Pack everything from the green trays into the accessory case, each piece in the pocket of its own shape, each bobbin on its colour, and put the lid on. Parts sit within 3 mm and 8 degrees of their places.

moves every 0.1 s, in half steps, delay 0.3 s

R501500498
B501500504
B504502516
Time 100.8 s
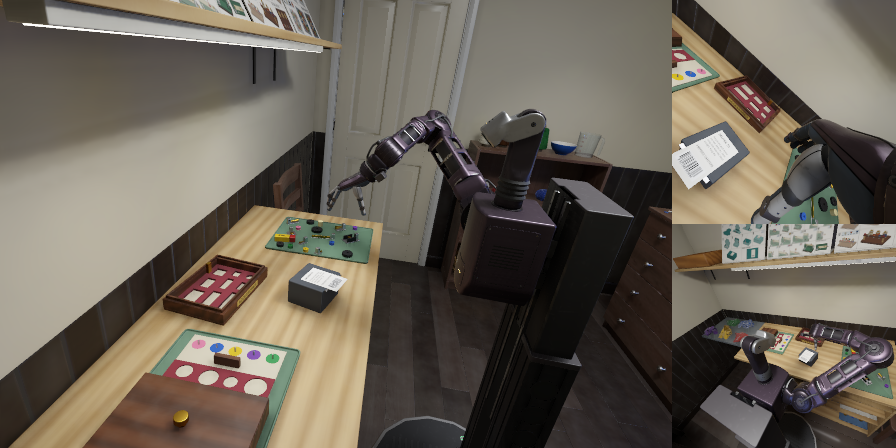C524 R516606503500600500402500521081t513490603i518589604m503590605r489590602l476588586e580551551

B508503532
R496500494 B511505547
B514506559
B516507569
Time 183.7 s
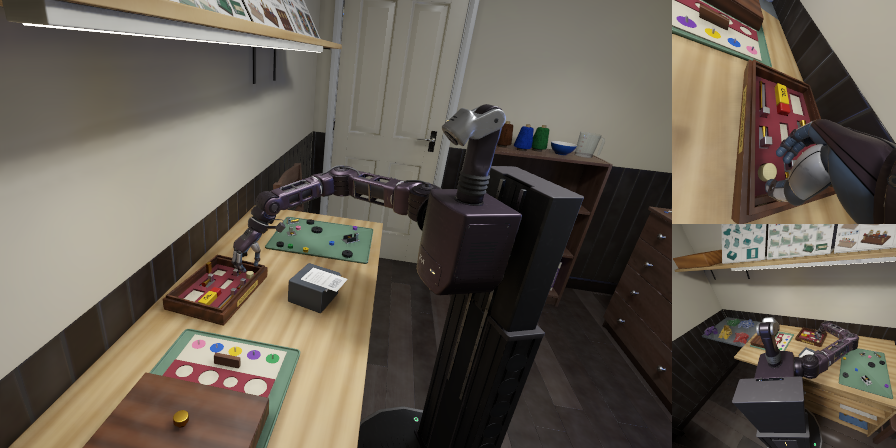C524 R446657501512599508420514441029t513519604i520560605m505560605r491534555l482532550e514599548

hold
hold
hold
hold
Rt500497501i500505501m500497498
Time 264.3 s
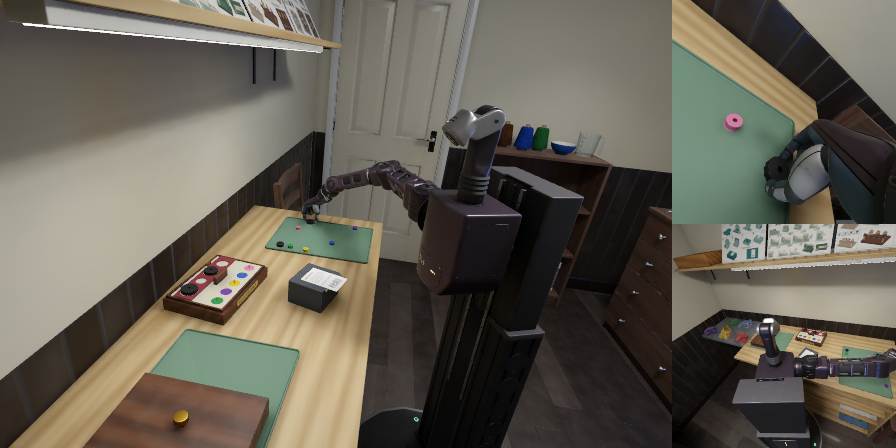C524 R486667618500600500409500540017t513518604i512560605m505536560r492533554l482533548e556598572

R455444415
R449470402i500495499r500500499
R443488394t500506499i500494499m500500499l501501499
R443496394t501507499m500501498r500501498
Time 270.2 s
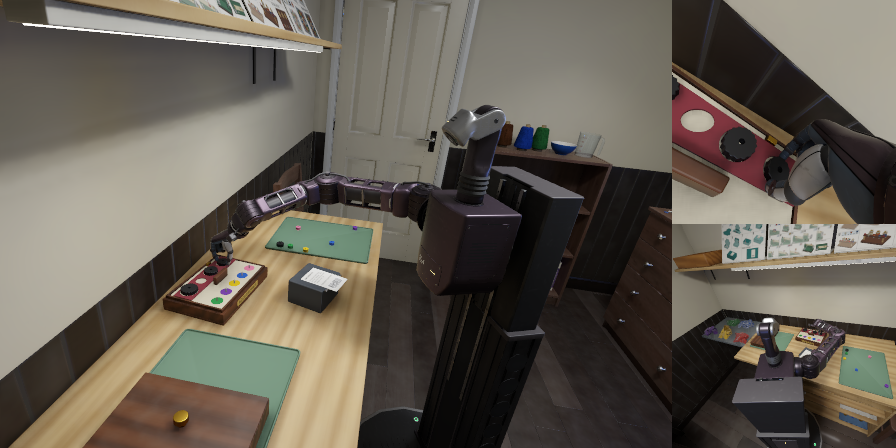C524 R424658506500600501409499541018t513518604i513559605m505538554r491535548l482534544e503601532

hold
hold
R508492507i499502500
R518480523500502500500
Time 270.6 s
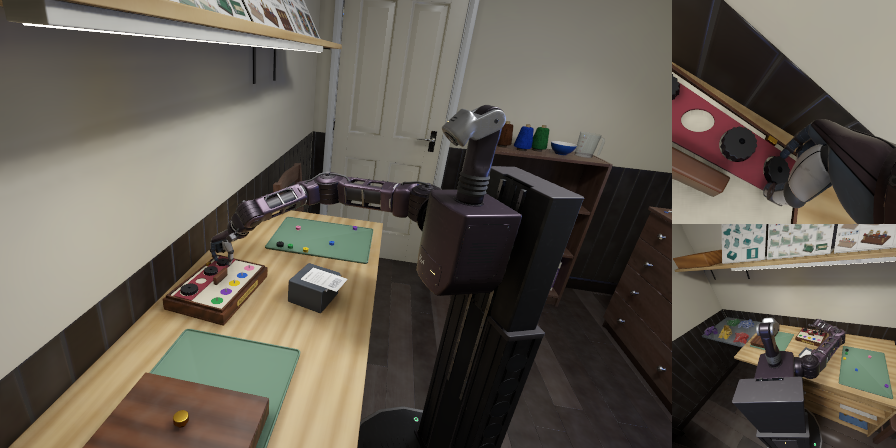C524 R424658506500600501409499541024t513514604i513563605m505538554r491535548l482534544e503601532

R535474548500506500500t500501500i500501500m500500502r500500501l500500501
R553478575500512500500i500499500m500499504r500499504l500499503e543480567
R564486591500514500500m500499506r500499503
R570492600500514500500t500501500i500499500m500499506l500500503
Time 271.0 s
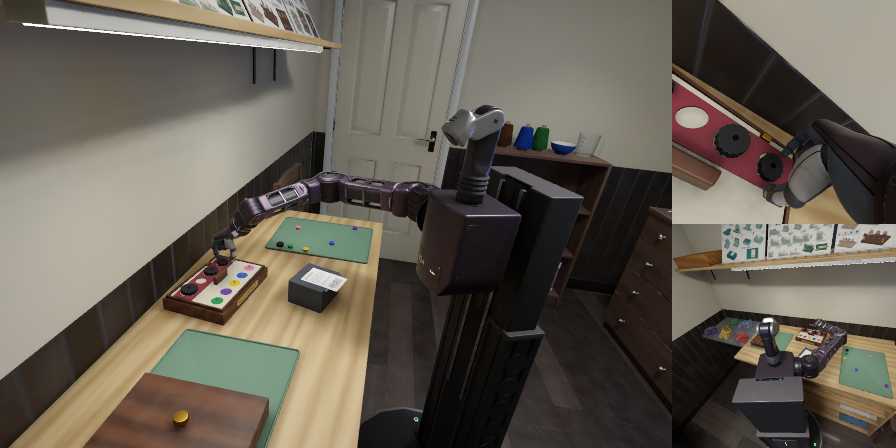C524 R426656509500600501409499542025t513513604i512565605m505538554r491535548l482534544e504600534

R570498600498512499500r500500502l500500501
R568498599498512499500l501500501
R570498600501512498500m500500501l501500501
R570498600501512498500r500500502
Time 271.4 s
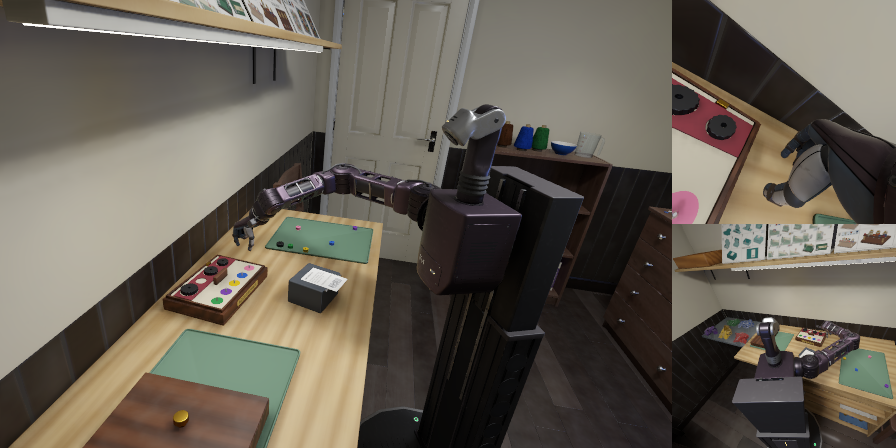C524 R438653527499600501413499550023t513514604i512564605m505536561r491534551l481534547e515598549

R568502597501514498500l500500501
R565506594500514500500
R556514578500512500500r500500501
R539520553500508500500l500500501
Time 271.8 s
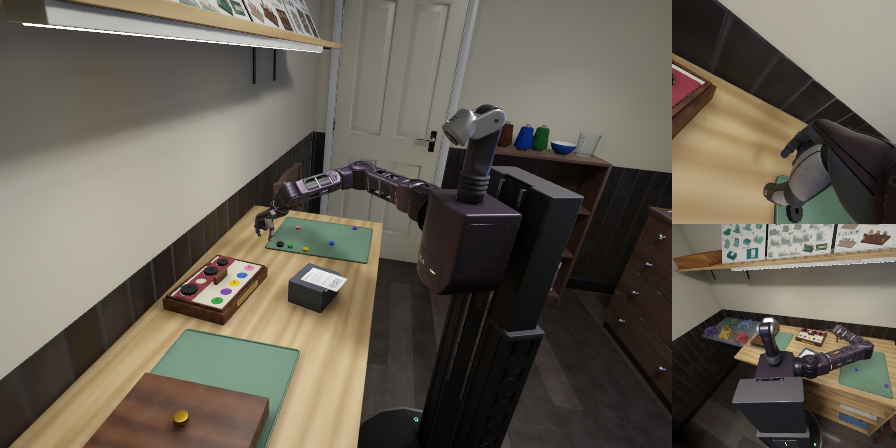C524 R452653547500600500418500557023t513514604i512564605m505536562r491534554l482534548e530597561

R521520526
R508514509
R502508501l501499500
hold
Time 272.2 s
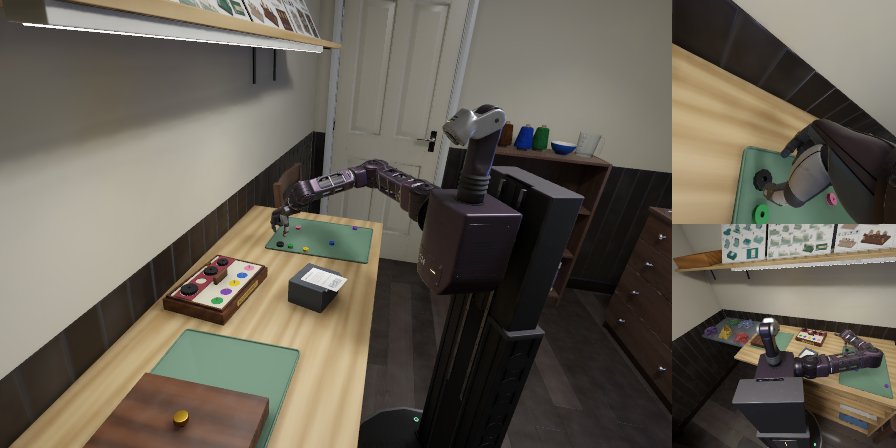C524 R462656561499600500422500563023t513514604i512564605m505536562r491534555l482534549e543597568

R501502498
hold
hold
hold
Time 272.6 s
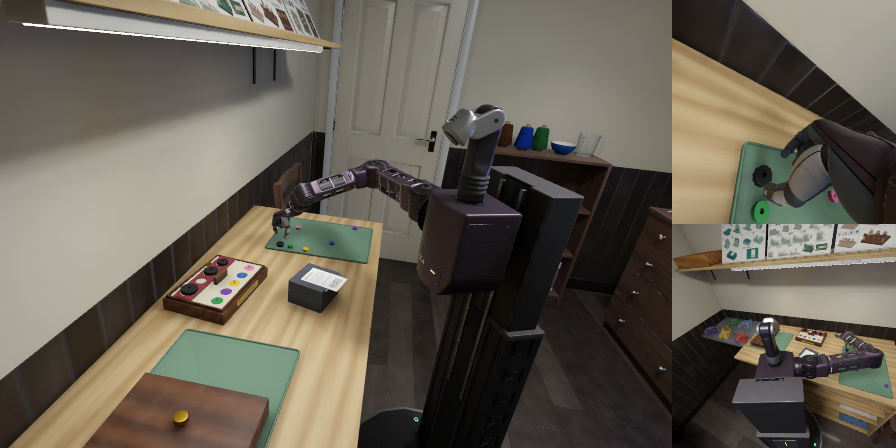C524 R462658562500600500422500563023t513514604i512564605m505536562r491534555l482533550e544597568

hold
hold
R499498497
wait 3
R501518498500502500500
R499536497
R499544497t500505500i501495500
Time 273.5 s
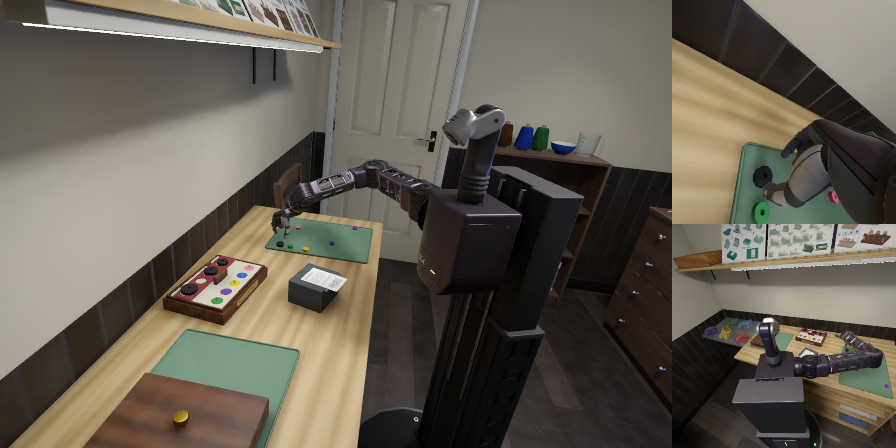C524 R462658562500600500422500563023t513514604i512564605m505536562r491534555l482533550e543597568

R501538498t500503500i500497500
R503524499t500504500i500496500
Rt500499500i500501500
Rt499500500i500501500
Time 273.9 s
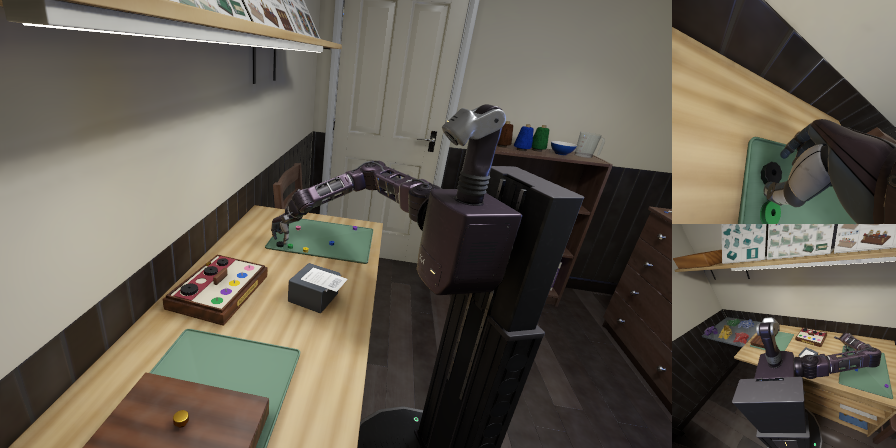C524 R461665562500600500423500563020t513516604i513562605m505536562r491534555l482533550e541598567

R501498498t500504500i500496500
hold
Rt500505500
Rt500504500i500495500
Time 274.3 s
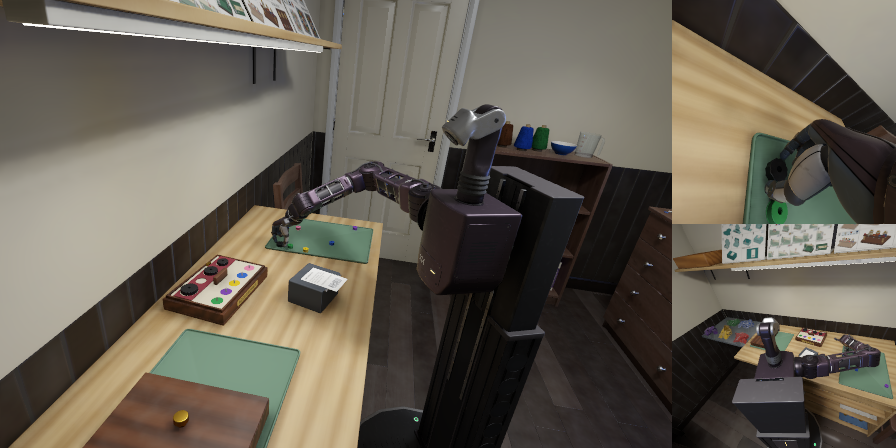C524 R462667562500600500423500563019t512517604i513561605m505536562r491534555l482533550e541599567

Rt500503499i500496499
Rt501506498i501493498m500500498r500500498l500501498
R501496498m500500497l500500498
R501478498t500508499i501493499r500500498
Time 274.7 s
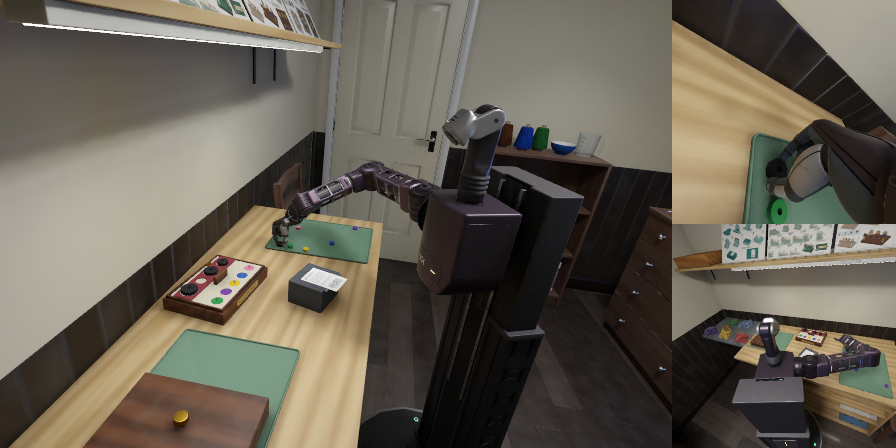C524 R462667562500600500423500563013t513521605i512557606m505536562r491534555l482533550e541599567

R499454496500498500500t500508499m500500497r500500498l500500498
R493428483500496500500m500500497r500500498
R484414467500492500500i501492498r500500498l501501498
R468428438500490500500m500500498r500500498l501501498
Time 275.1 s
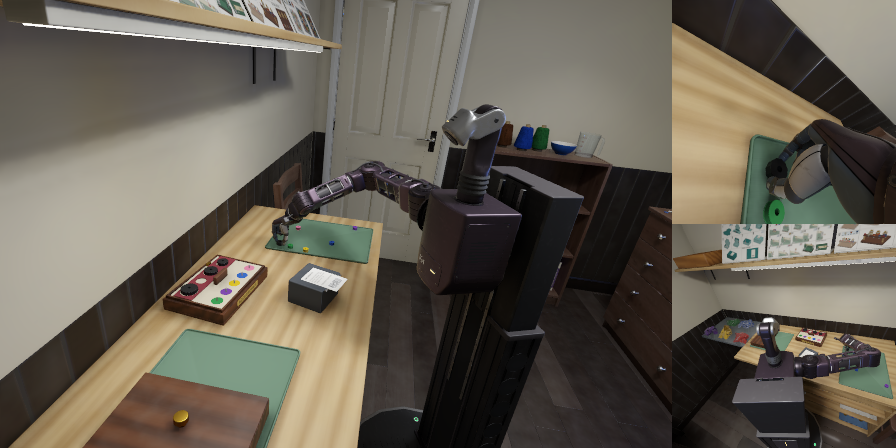C524 R462664562500600500423500563012t513521604i513557605m505536559r491534553l482533548e541598567

R454452417501490498500m500500498r500500498e445492475
R446476404501490498500t501508498m500501498r500501498l500500498e427494465
R444490399500492500500e424494457
R446498399500492500500
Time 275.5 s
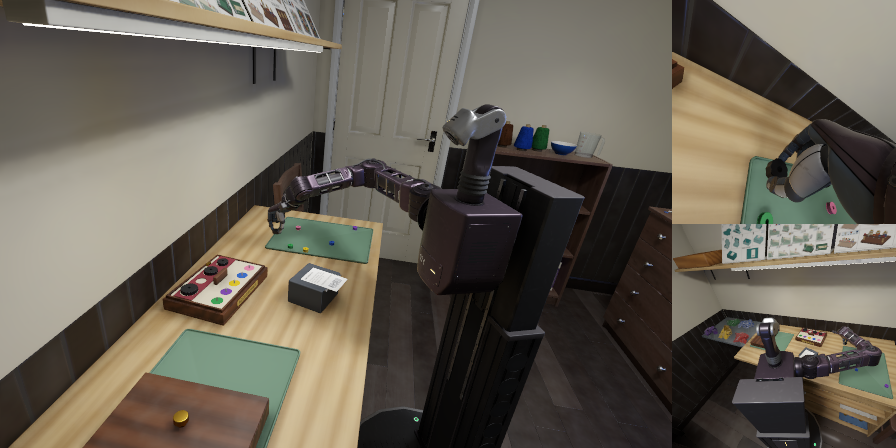C524 R457650554500600500419500559012t513522605i513556605m506536556r491534551l482534545e540596567

R447498400500492500500
R446498399500492500500
R446498397499492502500
R446500397499492502500
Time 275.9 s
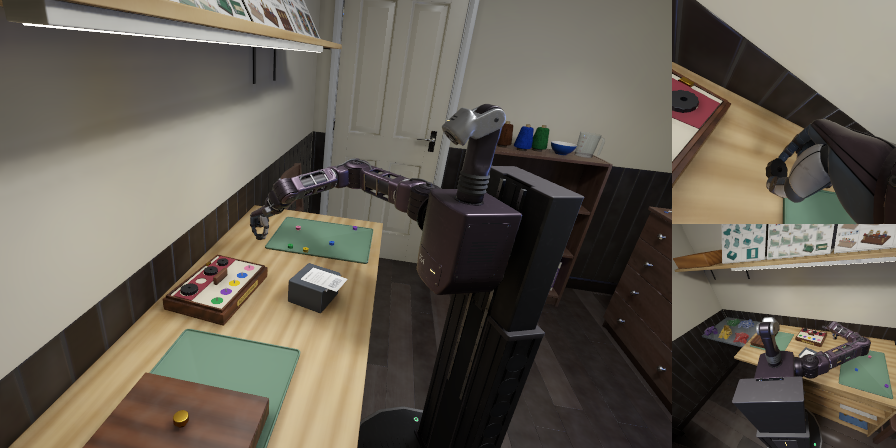C524 R446648534501600500416500554012t513522604i513556605m506537555r492535549l482534544e526595558

R447500400499492502500e437500424
R447498400500494500500e440486416
R446496397501492503500e444486409
R446498397501492503500e452496406
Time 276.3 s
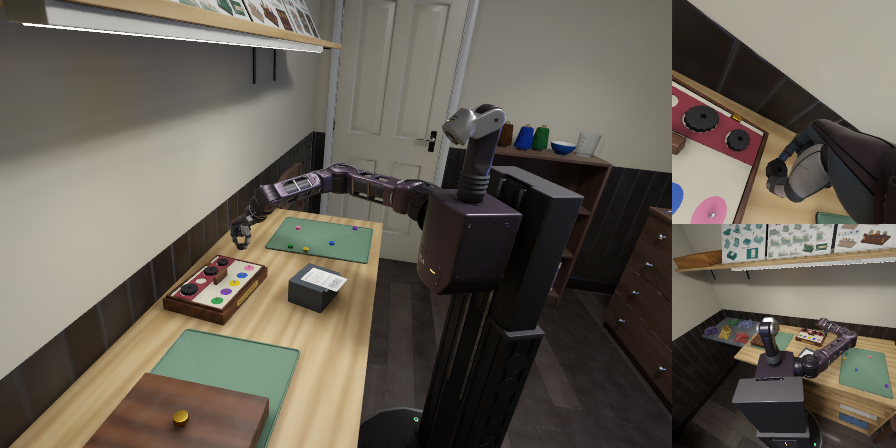C524 R435648515501600500413501550012t513522604i513556605m506537555r492535549l482534544e512596546

R449502400499492502500e456506400
R452510406500492500500
R455518415500492500500
R471528442
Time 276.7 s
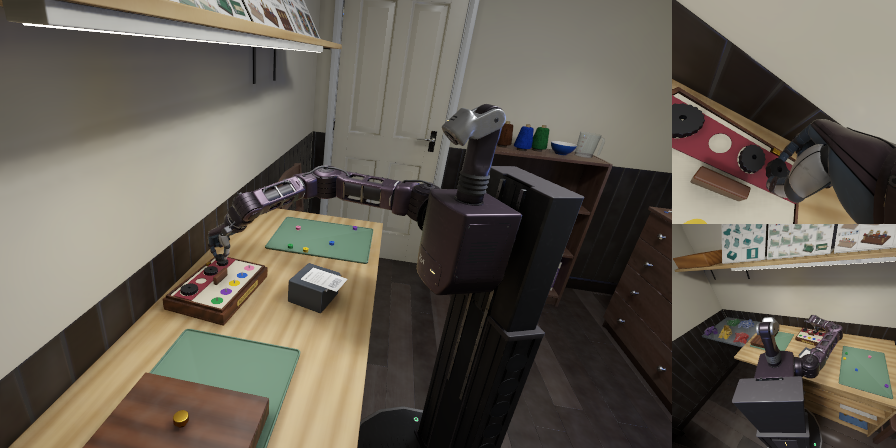C524 R424648495500600500411500545012t513522604i513556605m506537555r492535549l482534544e500595528

R486530472
R498524493501498503500
R502512501
R504506499
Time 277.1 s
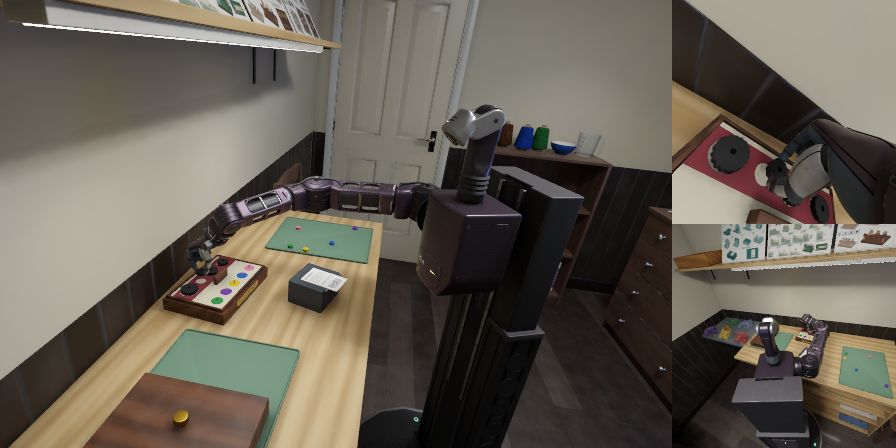C524 R416653480501600500409501541012t513522604i513556605m506537555r492535549l482534544e494598508

R503502499
hold
R503500499
hold
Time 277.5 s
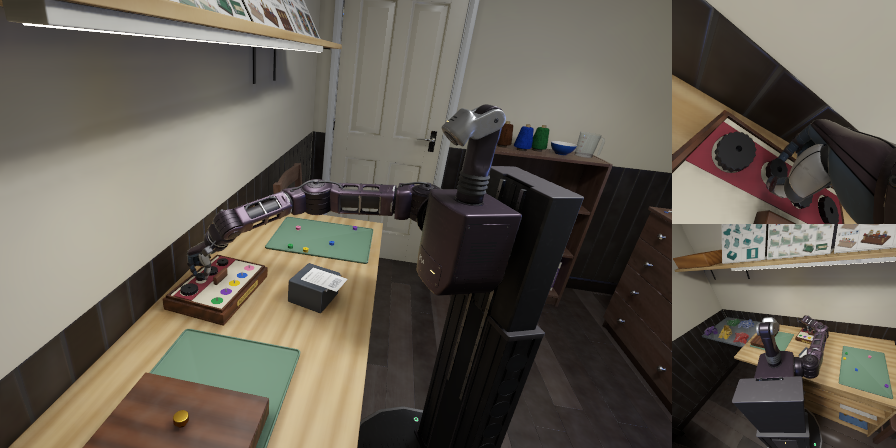C524 R416655480500600501409500541012t513522604i513556605m506537555r492535549l482534544e494600507

hold
hold
hold
hold
hold
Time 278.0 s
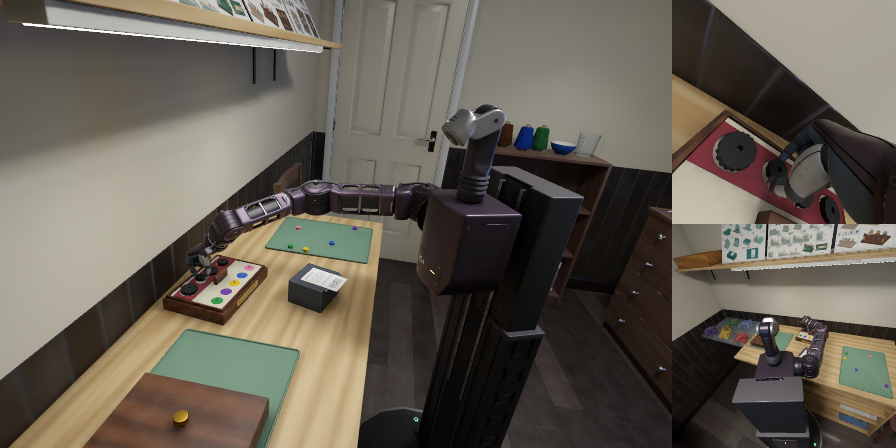C524 R416656480500600501409500541012t513522604i513556605m506537555r492535549l482534544e494600507

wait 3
R505500497
R505502497
R503504499
R502504501
R503504499
R503504499
hold
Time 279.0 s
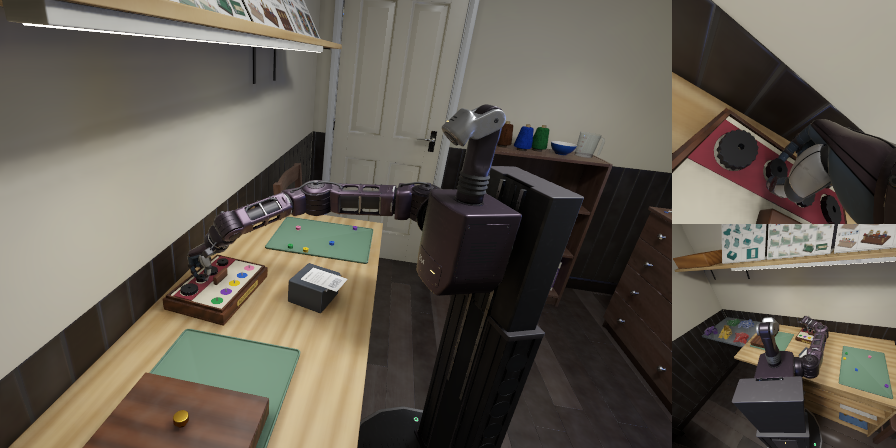C524 R416657480500600501409500541012t513522604i513556605m506537555r492535549l482534544e494601507

hold
hold
Rt500504499i500496499
Rt500499500i500499500
Rt500498500i500502500
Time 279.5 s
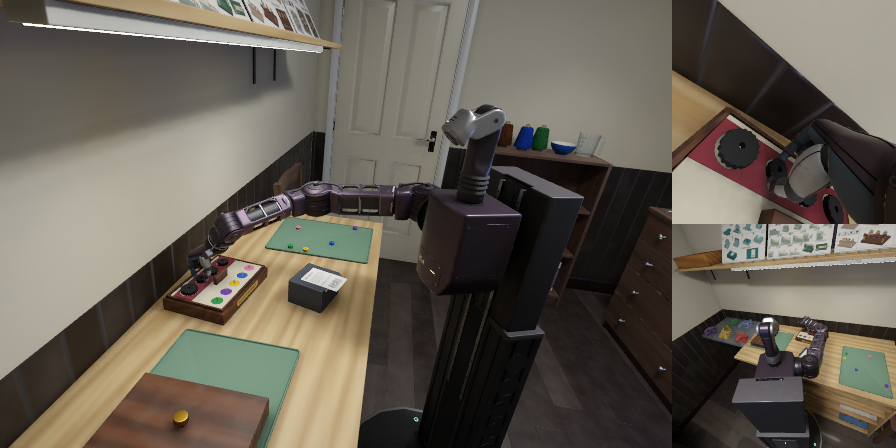C524 R416657480500600501409500541012t513522604i513556605m506537555r492535549l482534544e494601507

Rt500496500i500504500
Rt500496500i500505500
Rt500497500m500500501r500500501l500500501
Rm500499504r500499503l500499502
Rm500500505r500499504l500499504
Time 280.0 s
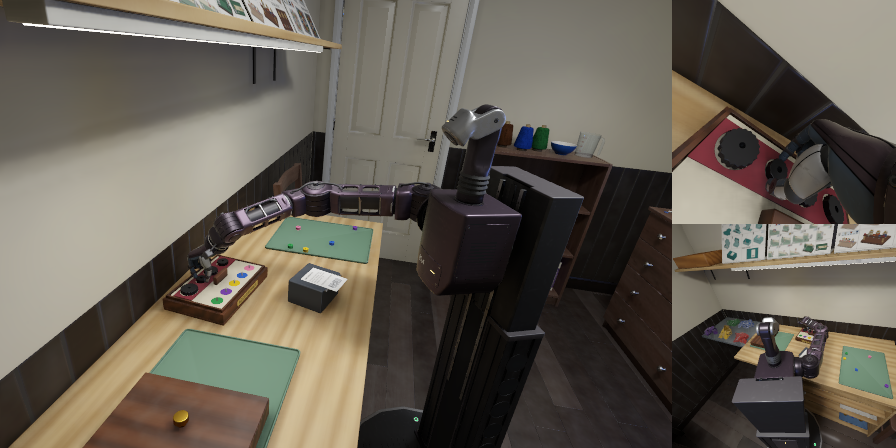C524 R416657480500600501409500541016t513519604i513558605m506537555r492535549l482534544e494601507

R504486501m500500505r500499504
R505466504500498500500m500500504r500500504l500500503
R516450520500494500500t500501500i500499500m500500503r500500502l500500502
R535446546500488500500r500500502
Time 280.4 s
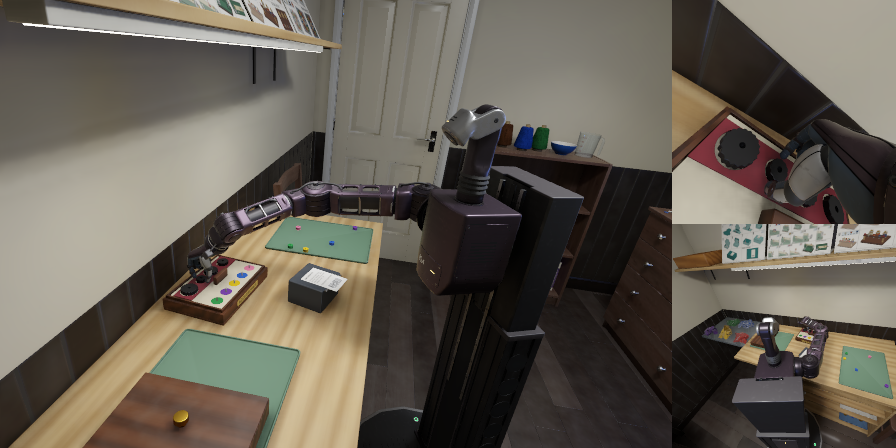C524 R416657480500600501409500541020t513517604i513562605m506537558r492534551l482533546e494601507

R553456573500484500500l501500501e532466617
R563472587500482500500t500501500i500499500
R568488593498484499500
R568496593499484497500
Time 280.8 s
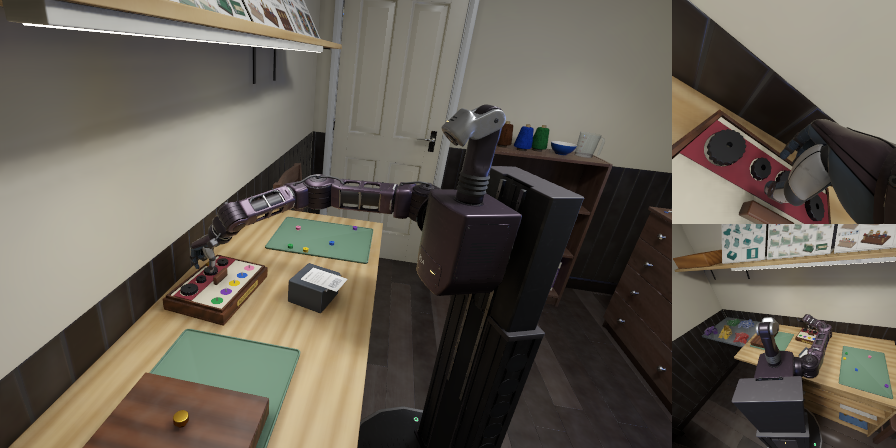C524 R419650484500600501407500537020t513517604i513562605m506537562r492534555l482533549e496597516

R568498593501484498500
R568498593501484498500
R568498593500486500500
R567500595500486500500
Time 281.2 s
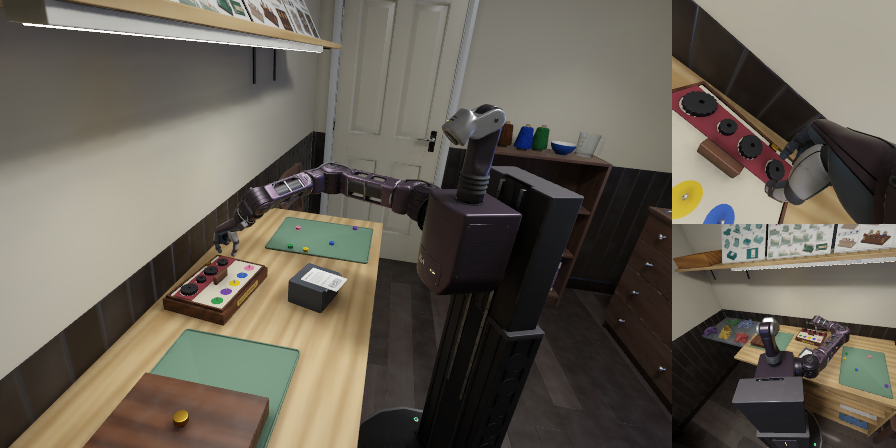C524 R431646502499600500403499526019t513518604i513561605m506537562r492534556l482533550e507594539

R568500593500486500500
R568500593499484497500
R568498593499484497500
R566498592501486498500
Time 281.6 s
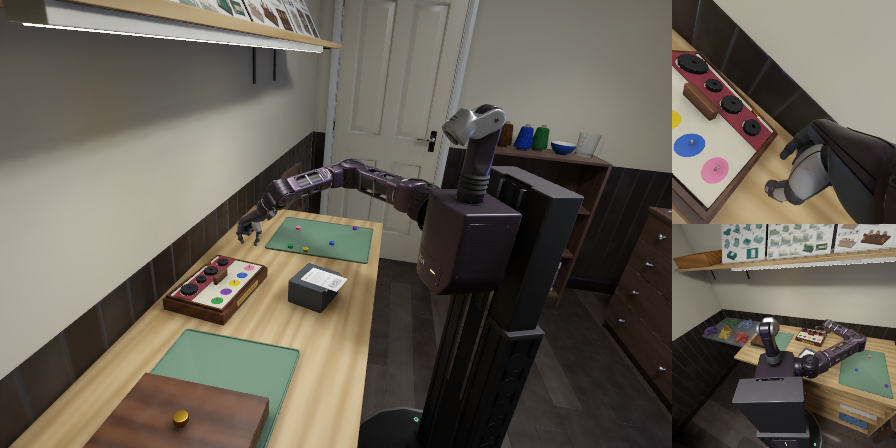C524 R444646520499600500401499516018t513518604i513561605m506537562r492534556l482533550e523594556

R566502592500484500500
R564508591500484500500
R562522586500482500500
R553540575501482498500
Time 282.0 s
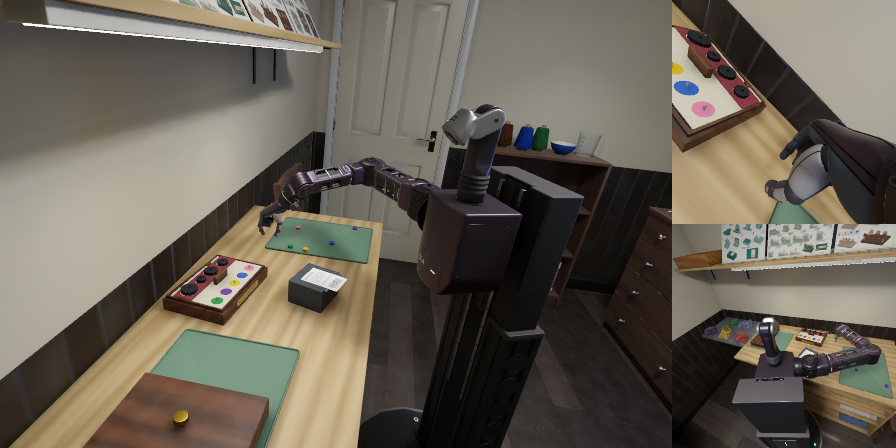C524 R457646539500600500400500506018t513518604i513561605m506537562r492534556l482533550e541595567

R538552551501486498500
R519550525500492500500
R506536506
R501520498e496510499
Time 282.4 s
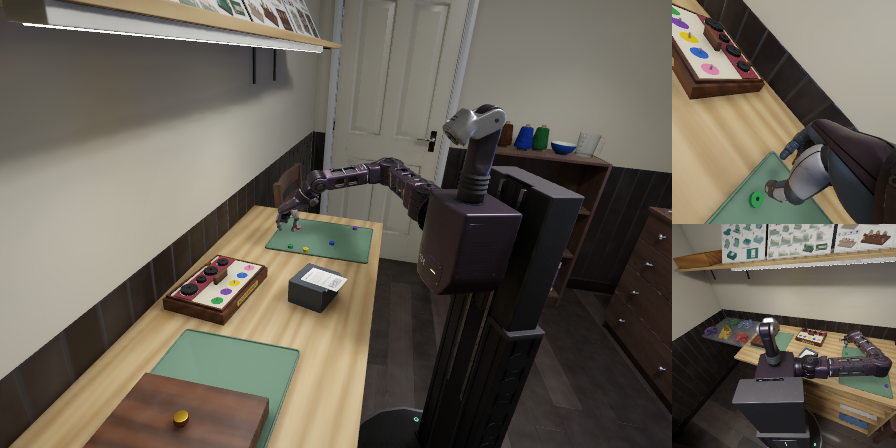C524 R469650556500600500400500494018t513518604i513561605m506537562r492534556l482533550e557595572

R499508496
R499504496
hold
R501502498
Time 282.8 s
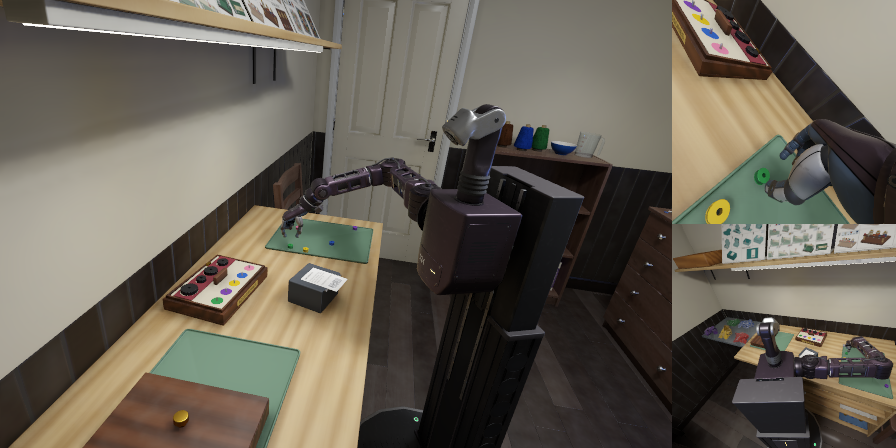C524 R472658560500600500400500490018t513518604i513561605m506537562r492534556l482533550e558596572

hold
hold
hold
hold
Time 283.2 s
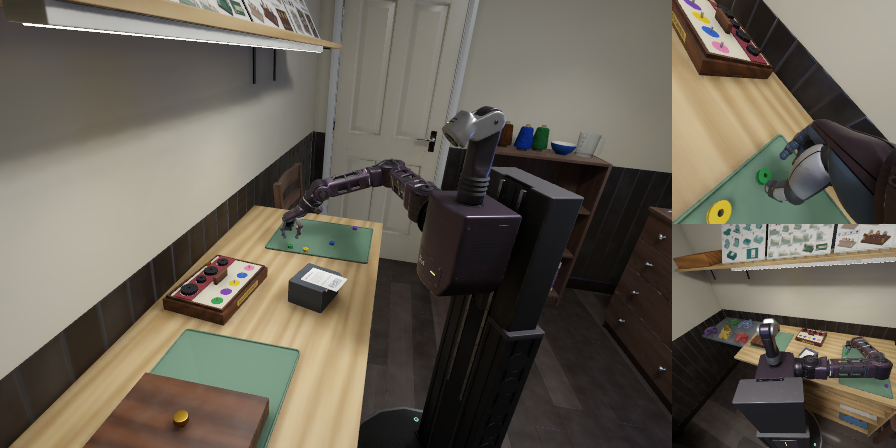C524 R472659560500600500400500490018t513518604i513561605m506537562r492534556l482533550e558596572

hold
R499500497
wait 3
R499516496
R499534496i500499500
R499542497t500505499i500494499m500500499r500500499
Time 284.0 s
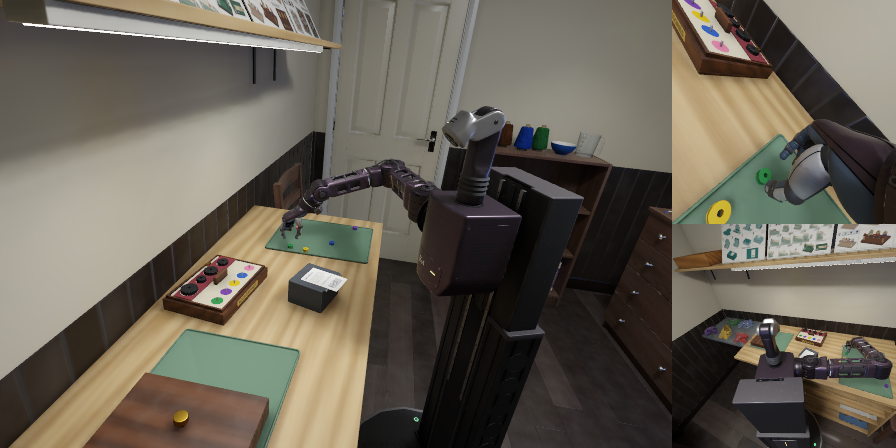C524 R471659560500600500400500490018t513518604i513561605m506537562r492534556l482533550e558596572

R500538500t500503500i500497500m499500500r500500499
R501524498t500504499i500495499
Rt500499500i500501500m500500501r500500501
Rt500500501r500500501
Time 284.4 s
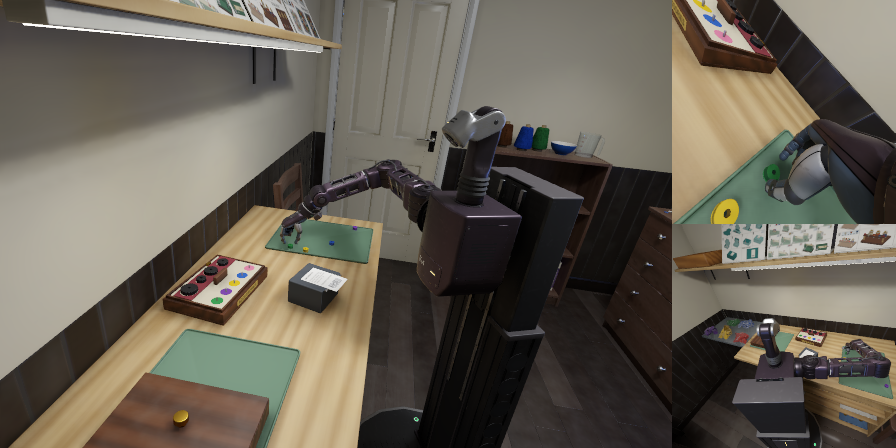C524 R471665560500600500400500490015t513520604i513558605m506537562r492534555l482533550e556597572

Rt500502501i500497501
R501498498501498498500t500504500i500497500
Rt500506500i500495500
Rt500505500i501494500
Rt500501500i500498500
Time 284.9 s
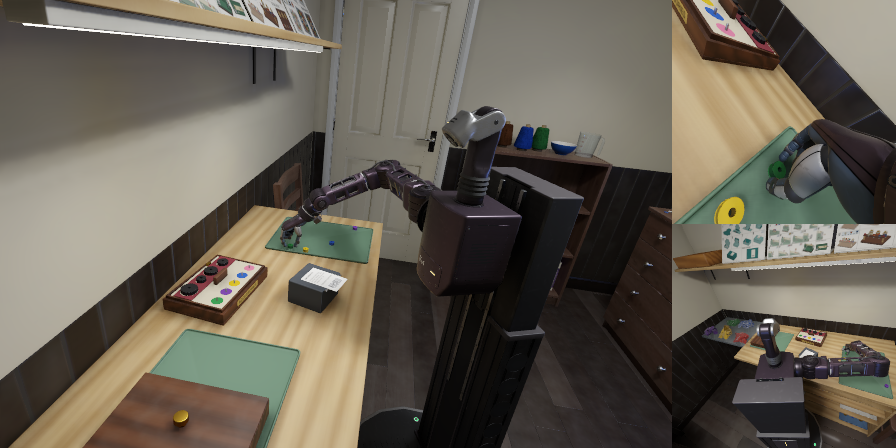C524 R471667560500600500400500490014t513521605i513558605m505537562r492534556l482533550e555597571

Rt500504498i500495498m500500499r500500499
R501496496t500506498i500494498m500500497r500500497l500500498
R501476496t501508498i501493498
R499450491m500500497
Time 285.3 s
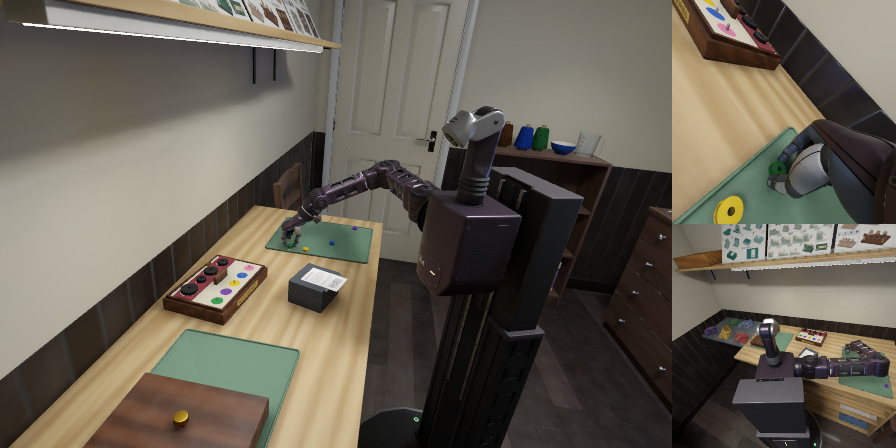C524 R471667560501600500401501489008t513524605i513554606m505537562r492534556l482533550e555597571

R489428469m500500497r500500498l500500498
R480424440r500500498
R469442411
R460466394m500500498r500501498l500501499
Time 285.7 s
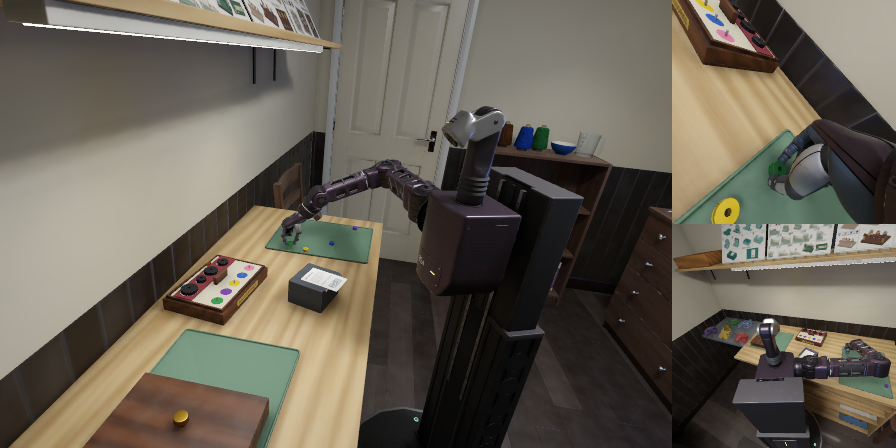C524 R471663559500600500401500489008t513525604i513553605m506537560r492534553l482533548e556596572

R456488386e427498479
R458496382e418494474
R460500383
R458498382
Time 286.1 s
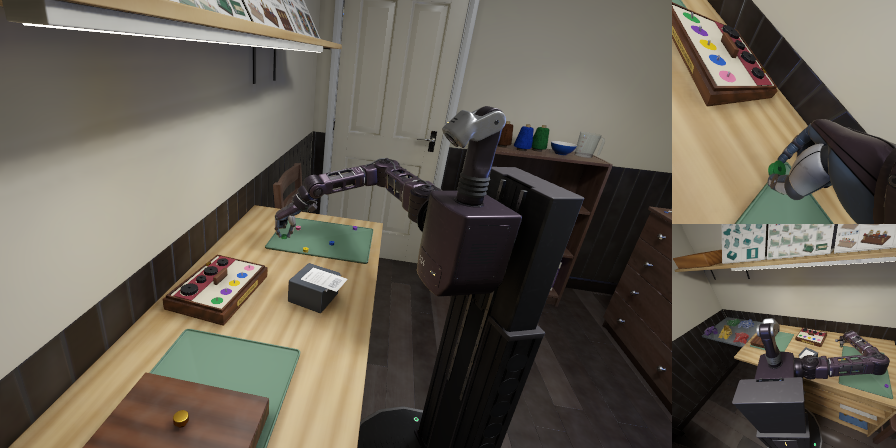C524 R466651544501600500401501489008t513525604i513553605m506537557r492534551l482533546e551596570

R458500382e409496450
R459500385e413490445
R459498385
R460498383
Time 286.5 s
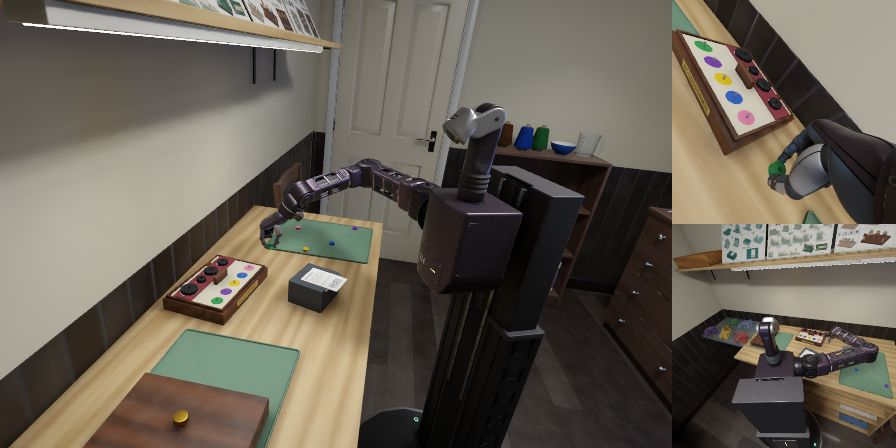C524 R457651522501600500401501489008t513525604i513553605m506537556r492534550l482534546e534596564

R460498383
R460500383
R461500385e433498410
R461500385
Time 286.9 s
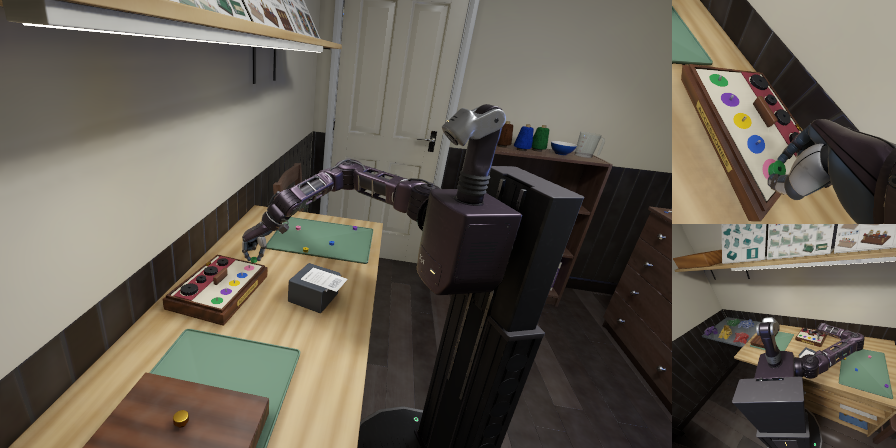C524 R448651499501600500401501489008t513525604i513553605m506537556r492534550l482534546e517595551

R462500388
R465502393
R473508419
R483510446
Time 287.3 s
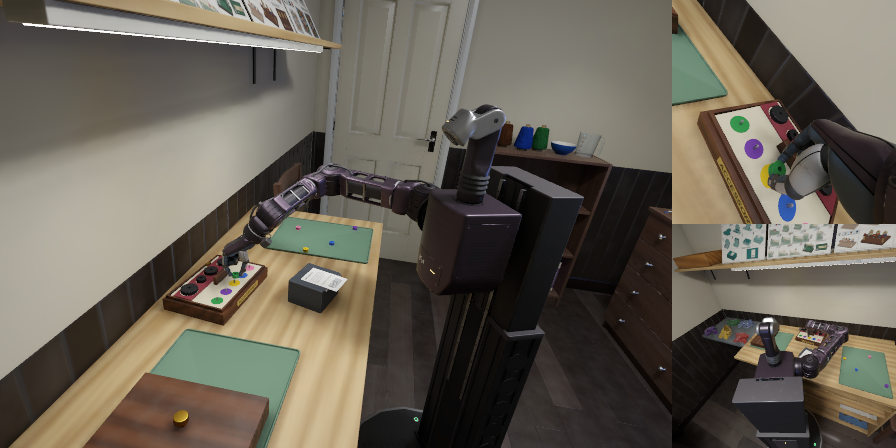C524 R440651476501600500401501489008t513525604i513553605m506537556r492534550l482534546e503595533

R494510475
R499506491
R503504499
R503504499
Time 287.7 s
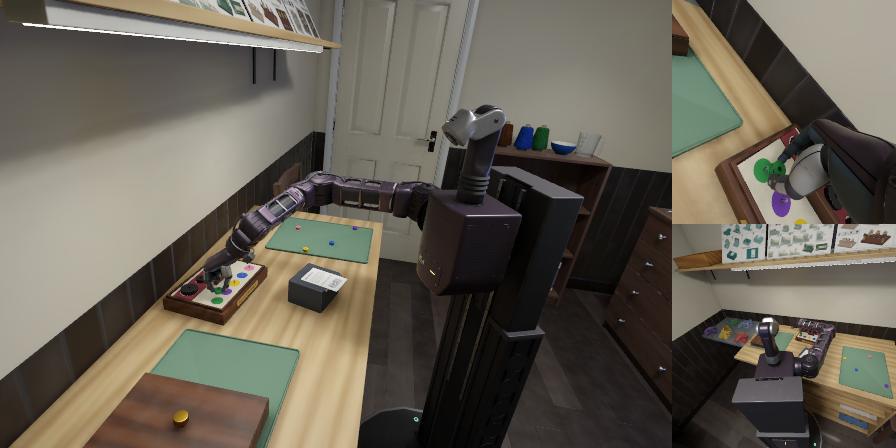C524 R434653460501600500401501489008t513525604i513553605m506537556r492534550l482534546e496597517

R503502499501500503500
hold
hold
hold
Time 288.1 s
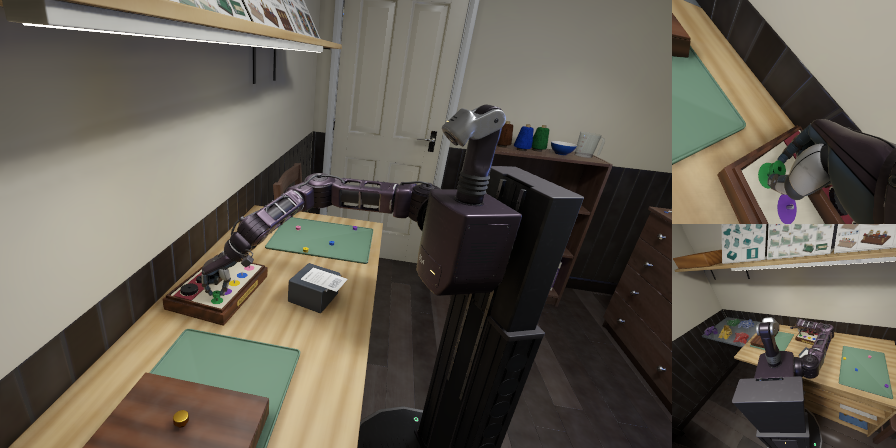C524 R433654458501600500401501489008t513525604i513553605m506537556r492534550l482534546e496598516

hold
hold
hold
R504498499
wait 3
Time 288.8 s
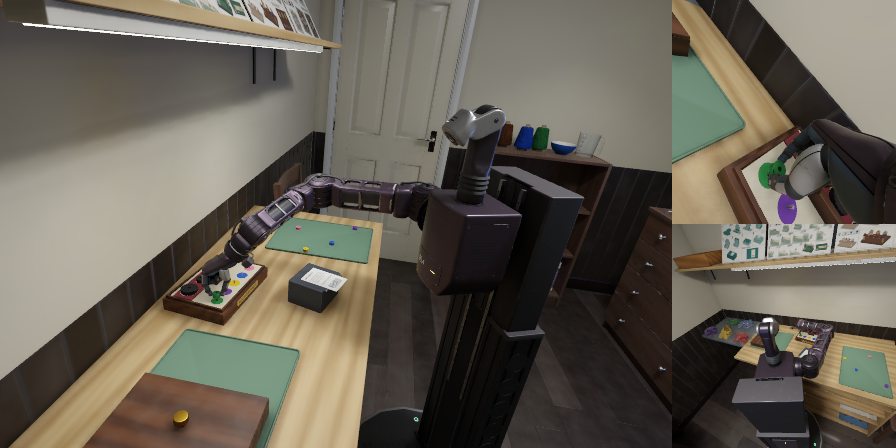C524 R433654459500600500401500489008t513525604i513553605m506537556r492534550l482534546e496598516

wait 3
R502502501
R500506500498502499500
R500508500
R503506499
R503506499
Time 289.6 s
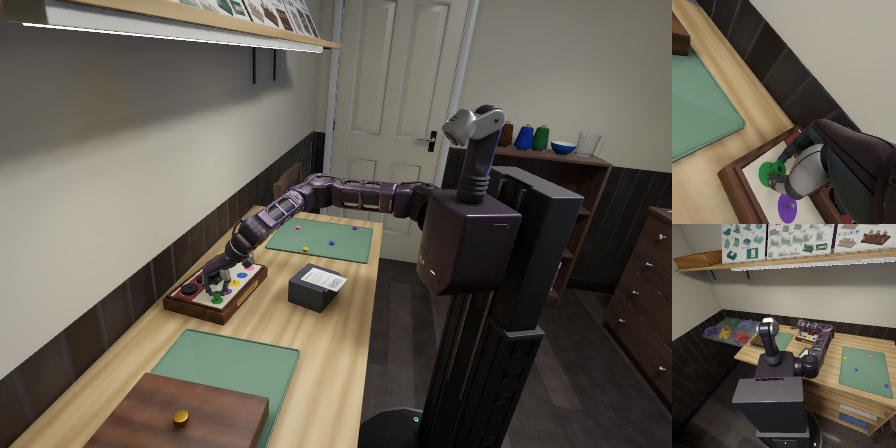C524 R433655459500600500401500489008t513525604i513553605m506537556r492534550l482534546e496598516

R503506499
R503508499
R503508499
R503506499
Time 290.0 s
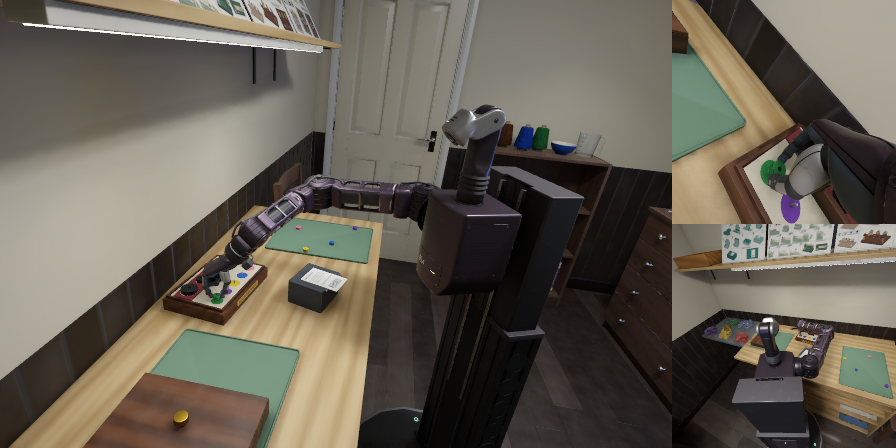C524 R433656459500600499400500490008t513525604i513553605m506537556r492534550l482534546e496599516

R501504498
hold
hold
hold
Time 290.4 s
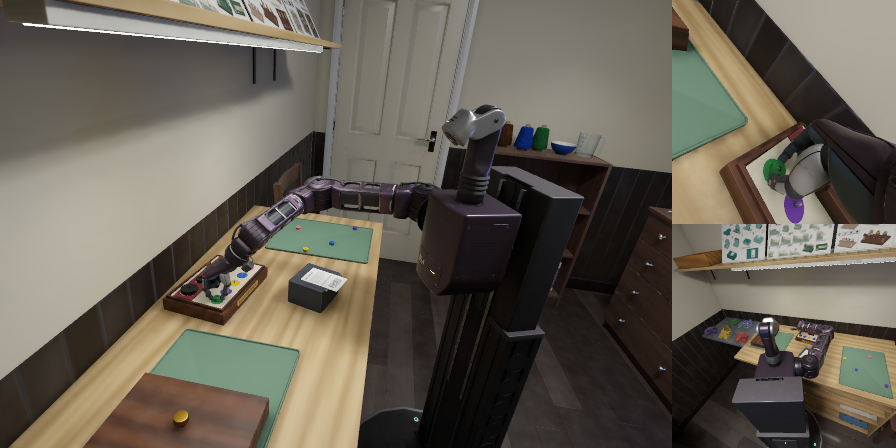C524 R433658459500600499400500490008t513525604i513553605m506537556r492534550l482534546e496600516

Rt500504499i500497499
Rt500501500i500500501
Rt500498500i500502500
Rt500496500i500504500
Rt500496500i500504499
hold
Ri500502500m500499502r500500502l500500501
Rm500500505r500500503l500499502
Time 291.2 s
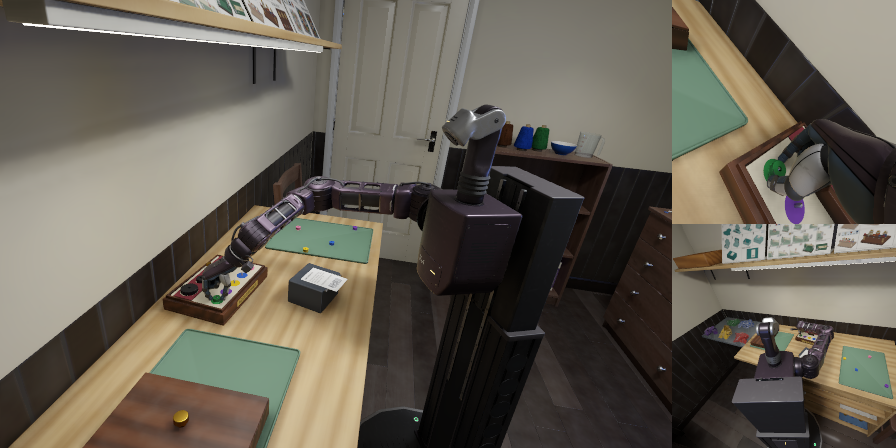C524 R433658459500600499400500490011t513523605i513555606m506537556r492534550l482534546e496600515

R505488504l501499503
R511470512m500500504e506478521
R522462535t500498500i500502500r500500502l500500501e512472544
R541468567l500500502
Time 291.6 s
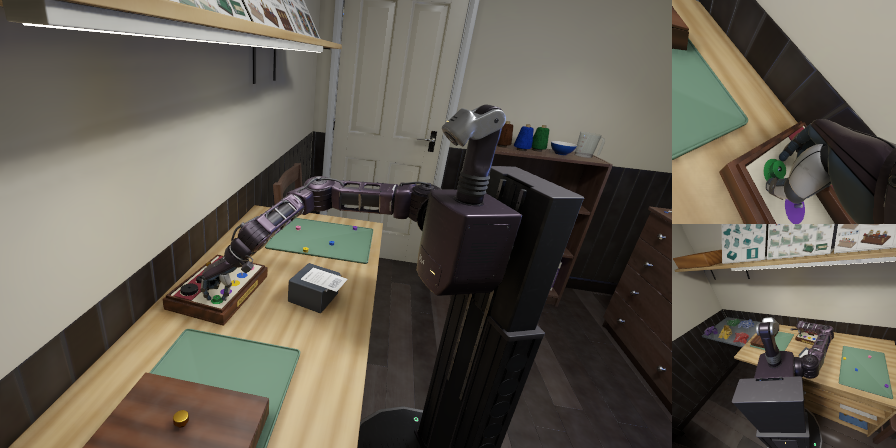C524 R433658459500600500400500490015t513520605i513559605m506536559r492534552l482533547e496600515

R553482594
R558490604m500500501r500500501
R560496605
R560498603
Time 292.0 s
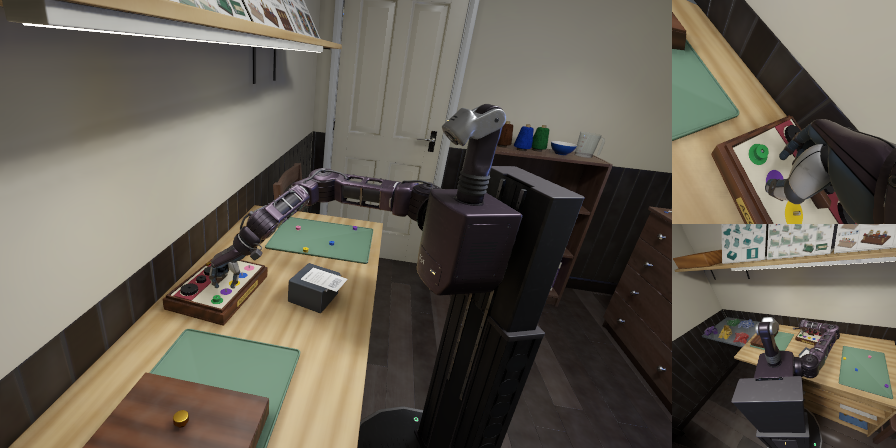C524 R438652468500600500400500490017t513519605i513560605m506536562r492534554l482533549e499596524

R560500603
R561500605
R561500605
R560498605
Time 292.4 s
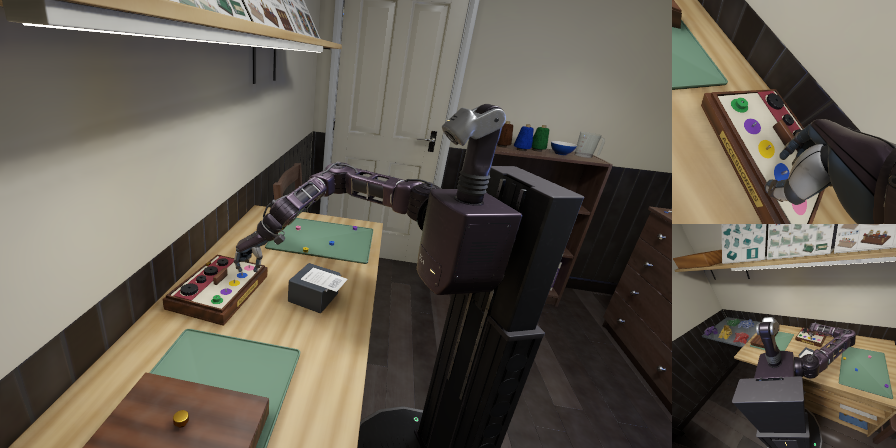C524 R450651489500600499400499490018t512518605i513561605m506536562r492534555l482533550e510596544

R558498604
R558498604
R560500605
R560500605
